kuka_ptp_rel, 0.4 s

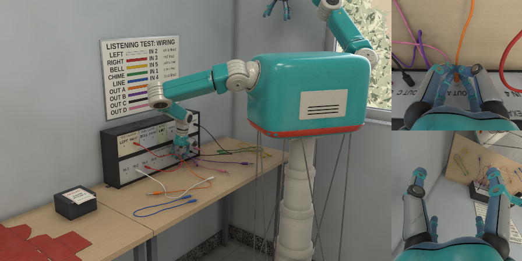R joints 136 27 -87 29 124 -114 -62, 480 -90 1488, 14 10 -98, -17 98 7, 126, tips 0 -73 123, 72 0 123, 0 72 123, -72 0 123. L joints 34 72 -67 102 59 -58 35, 385 434 827, 13 7 -99, -98 18 -11, 7, tips 0 6 120, 7 0 121, 0 -14 123, -14 0 123. Torso joints 550. Base. Camera -1316 776 1485, 93 -23 -29, -24 -97 -1

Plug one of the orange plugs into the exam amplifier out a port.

R: PTP_REL {A1 -0.06, A2 -0.94, A3 -0.17, A4 -1.74, A5 -0.23, A6 -0.38, A7 -0.84}
L: PTP_REL {A1 1.14, A2 -1.03, A3 0.38, A4 -4.40, A5 2.40, A6 0.70, A7 -3.85}
L: GRIP(0.0)
L: SET_index({index_x -1.0, index_y 0.0, index_z -1.0})
L: SET_middle({middle_x 0.0, middle_y 1.0, middle_z -1.0})
L: SET_ring({ring_x 0.5, ring_y 0.0, ring_z -1.0})
